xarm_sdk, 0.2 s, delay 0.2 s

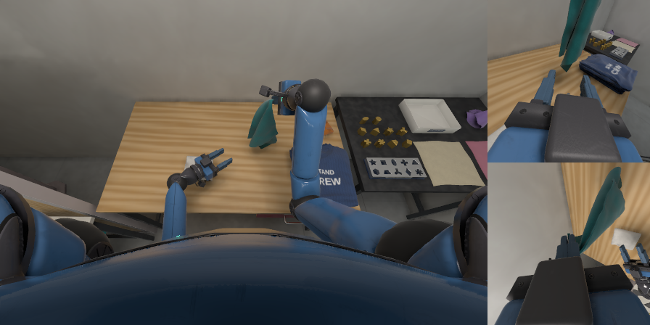R 578 -113 1265, 67 21 -71, -73 0 -69, 3. L 484 79 1034, 61 -77 -18, -78 -62 -1, 51. Base. Head 0 63. Camera 91 -1 1742, 46 0 -89, 0 -100 0
right.set_servo_cartesian([578.1, -112.5, 1264.9, -135.8, 9.0, -81.6])
right.set_gripper_position(25)
left.set_servo_cartesian([484.0, 79.2, 1034.0, -178.3, -79.9, -53.1])
left.set_gripper_position(457)
base.move(0.0, 0.0, 0.0)
head.move(0.1, 62.9)

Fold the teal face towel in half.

right.set_servo_cartesian([579.6, -111.2, 1264.0, -136.3, 8.6, -81.7])
right.set_gripper_position(0)
left.set_servo_cartesian([485.4, 79.7, 1033.3, -178.7, -79.8, -52.7])
base.move(-102.4, -9.1, 0.1)
